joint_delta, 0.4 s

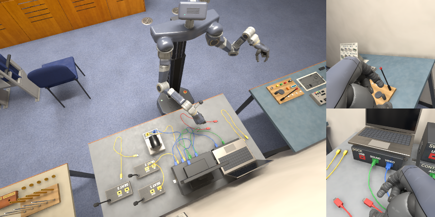R joints 23 32 -40 77 40 -58 22, 596 -59 166, -3 56 -83, 100 4 0, 13, tips 15 26 124, 16 66 125, 6 43 73, -10 40 65, -21 39 59. L joints 74 59 -26 121 36 -105 40, 412 469 477, 47 2 -88, -60 -72 -34, 17, tips 15 -24 124, 16 -69 125, 6 -44 74, -10 -40 66, -21 -39 59. Torso joints 710. Base. Camera 942 -575 1477, -39 16 -90, 38 93 0

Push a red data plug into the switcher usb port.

R420479509331399727651503t499498500i499503501m500500501r500500501l500500501 L500501500500500499500501t500500500i500500500m500500500r500500500l500499500 B500500500
